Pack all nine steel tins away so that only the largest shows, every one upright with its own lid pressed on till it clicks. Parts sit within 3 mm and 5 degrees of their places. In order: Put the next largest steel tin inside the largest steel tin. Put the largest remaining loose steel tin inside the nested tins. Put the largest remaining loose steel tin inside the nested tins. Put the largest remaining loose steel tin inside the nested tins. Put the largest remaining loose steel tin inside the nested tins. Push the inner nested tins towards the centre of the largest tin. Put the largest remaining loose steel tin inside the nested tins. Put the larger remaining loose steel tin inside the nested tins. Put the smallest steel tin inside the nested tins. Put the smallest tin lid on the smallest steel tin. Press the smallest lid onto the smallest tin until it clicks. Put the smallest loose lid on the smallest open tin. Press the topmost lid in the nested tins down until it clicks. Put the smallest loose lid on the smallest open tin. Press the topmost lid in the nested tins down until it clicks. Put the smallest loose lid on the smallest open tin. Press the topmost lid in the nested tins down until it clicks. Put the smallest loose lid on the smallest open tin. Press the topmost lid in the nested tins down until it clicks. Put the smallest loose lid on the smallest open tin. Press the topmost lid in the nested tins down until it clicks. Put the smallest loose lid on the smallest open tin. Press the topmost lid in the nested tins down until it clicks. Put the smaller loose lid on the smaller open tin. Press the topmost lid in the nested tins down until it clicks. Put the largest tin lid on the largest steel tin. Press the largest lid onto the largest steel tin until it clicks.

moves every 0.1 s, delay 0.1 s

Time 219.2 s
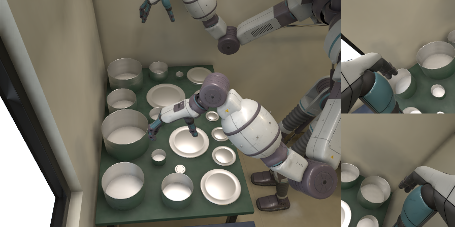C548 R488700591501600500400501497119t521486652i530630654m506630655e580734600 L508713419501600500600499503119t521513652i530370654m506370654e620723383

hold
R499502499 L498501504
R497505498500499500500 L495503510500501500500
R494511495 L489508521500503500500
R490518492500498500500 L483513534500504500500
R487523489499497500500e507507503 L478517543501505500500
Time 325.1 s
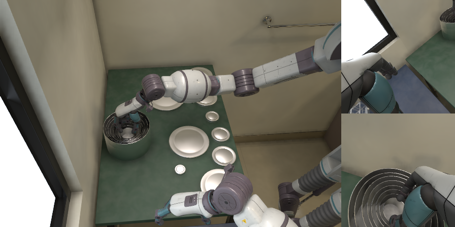C548 R457768470499599484400500508022t521529653i522588654m509556579e589737517 L517737353500600500600500492119t521514652i530370654m505370655e623726281

hold
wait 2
Rt502519495i503480495m500500501
Rt501511498i502489498m500499506
Rt500501500i500498500m500499511
R500503500t500497500i500502500m500501509
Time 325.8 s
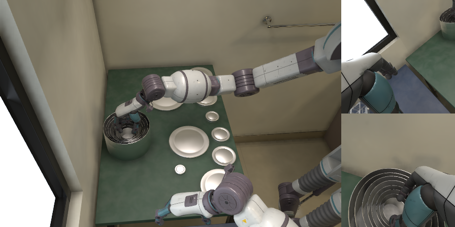C548 R457768470498599484400500508022t521529653i522588654m509555581e589737517 L517737353500600500600500492119t521514652i530370654m505370655e623726281

R500502500m500500508
R500500500t500497501m500500503
R500497500t500496501i499502501m500500502
R500493500m500500501
R500491500t500496501i499503501
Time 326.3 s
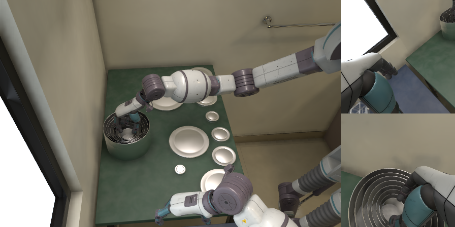C548 R457768469499599484400500508022t521528653i522588654m509555592e589737517 L517737353500600500600500492119t521514652i530370654m505370655e623727281

R500492500t500499500i500501500
R500495500t500501500i500499500
hold
hold
hold
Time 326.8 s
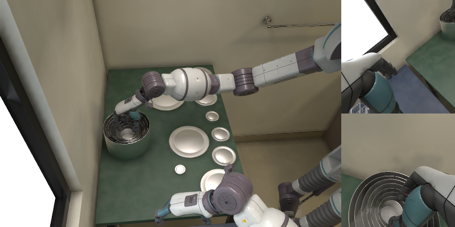C548 R457765470499599484400500508026t521526654i522590655m509554592e588736517 L517737353500600500600500492119t521514652i530370654m505370655e623726281

R500493499t500503500i501496500
R500484500t500503499i501495499
R501472501t501511498i502488498m500500498
R503467505501501500500t500501500i500498500m500500501
R509470517501504500500t500505499i500495499m500500499
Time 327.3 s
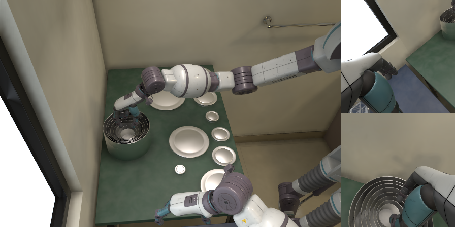C548 R457757470498599484400500508014t522533652i524581654m509554591e587735518 L517737353500600500600500492119t521514652i530370654m505370655e623726281

R516479530500507499500t499497501i499505501m500500501
R522491543500509499500e520502529
R525495550500510500500
R527501553501511500500
R527504552500511499500
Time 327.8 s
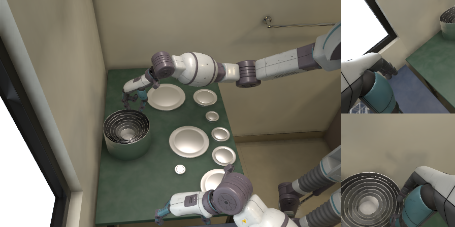C548 R466749489496599485402499522019t521531653i523585655m509554592e593734529 L517737353500600500600500492119t521514652i530370654m505370655e623726281

R526504551500511499500
R526504552500511499500
R527505552501511499500
R527505552501511500500
R526505552500511500500e532499526
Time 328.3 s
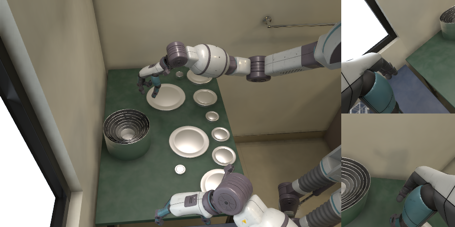C548 R480751515494599487409500541019t521531653i523586655m509554593e609737543 L517737353500600500600500492119t521514652i530370654m505370655e624726281

R526505552500511500500
R526505552500511500500
R527505551500511499500
R527505552500511499500
R526504552500511500500
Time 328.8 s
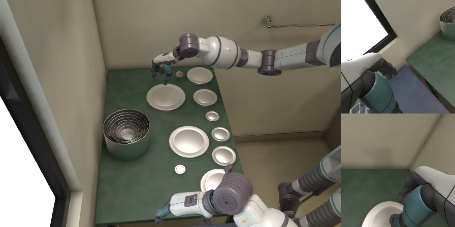C548 R493753542491599488419500558019t521531653i523586655m509554593e626737555 L517737353500600500600500492119t521514652i530370654m505370655e623726281

R527505552500511500500
R527505551500511500500e530493517
R527505551500511500500
R526507552500511500500
R526511551500510500500
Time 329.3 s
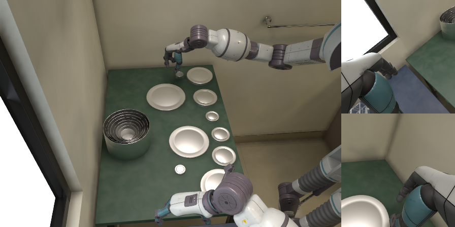C548 R507756569488599489431500573019t521531653i523586655m509554593e641734563 L517737353500600500600500492119t521514652i530370654m505370655e624726281

R524515548500510500500
R519522537500508500500
R512527524501505500500
R506526511501503500500
R501520503
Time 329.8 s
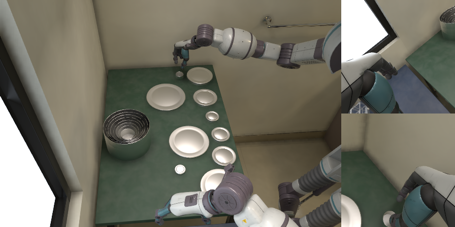C548 R516766588486599490442500581019t521531653i523586655m509554593e652734566 L517737353500600500600500492119t521514652i530370654m505370655e624726281

R500511499
R500504499
hold
hold
R500502499
R501505498
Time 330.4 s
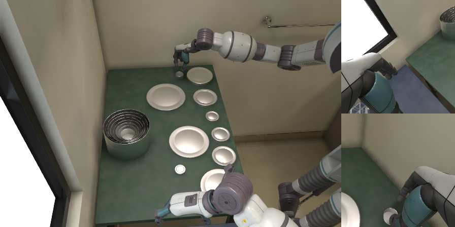C548 R516770588486599491442500582019t521531653i523586655m509554593e653736564 L517737353500600500600500492119t521514652i530370654m505370655e623726281

R502511497e503500500
R502515498e504502499
R502517499
R501517499
R500512500500500500500
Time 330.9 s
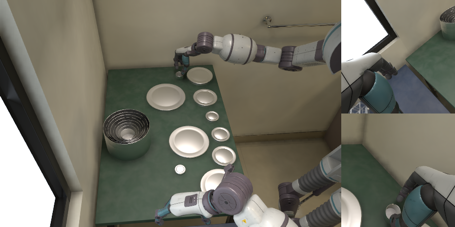C548 R517776587486599491442500582019t521531653i523586655m509554593e655737564 L517737353500600500600500492119t521514652i530370654m505370655e623726281

R500508501
R500504500
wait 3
Rt500505500i500498500
Rt500507500
Rt500502499i500497499
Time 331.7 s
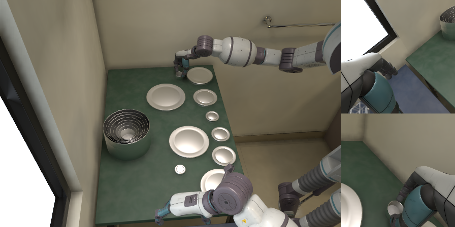C548 R517779587486599491442500582018t521531653i523586655m509554593e655738562 L517737353500600500600500492119t521514652i530370654m505370655e623726281

Rt500505498i501492498m500500499
Rt500507498i501491498m500500497
Rt500507499i501492499m500500496
Rt501506499i501494499m500500496
R500501500t501505499i501494499
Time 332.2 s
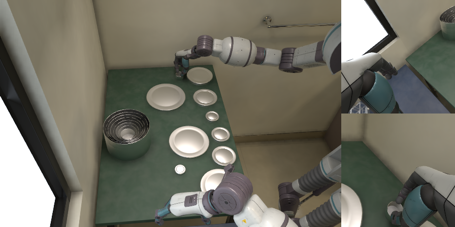C548 R517779587486599491442500582008t522538652i523579654m509554589e655738563 L517737353500600500600500492119t521514652i530370654m505370655e623726281

R500500500t501506498i501493498m500500498
Rt500507498i501492498m500500498
R500499500t500508498i501491498m500500498
Rt500509498m500500497
R500498500t501508498i501492498m500500496
Rm500500496
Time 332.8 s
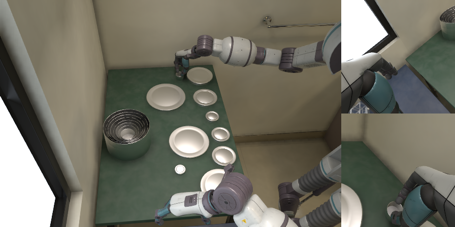C548 R517779587486599491442500582008t521538652i523578654m509555585e655738563 L517737353500600500600500492119t521514652i530370654m505370655e623726281

R500498501m500500496
R500498501m500501497
hold
hold
hold
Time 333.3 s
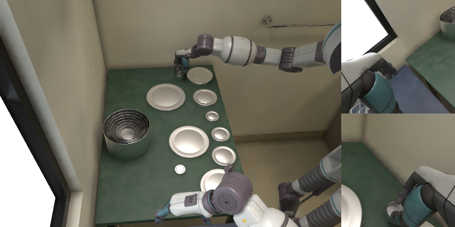C548 R517778587486599491442500582008t522538652i523579654m509556579e655738563 L517737353500600500600500492119t521514652i530370654m505370655e623726281

R500494500
R499487498
R495477491500498500500
R491471482500496500500
R484470469500493500500
R478474458500491499500
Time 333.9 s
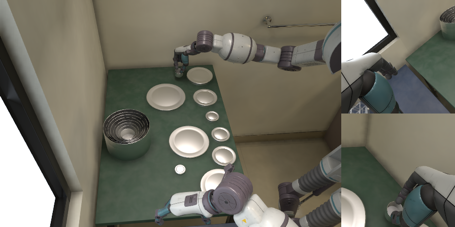C548 R515770584486599490440500580008t522538652i523579654m509556579e653736564 L517737353500600500600500492119t521514652i530370654m505370655e623726281

R474479451500489499500
R473481450500489500500e472499494
R473485449499489500500m500500499
R474486449499489500500t501511498i502490497
R473486449499489500500t501509498i502491497
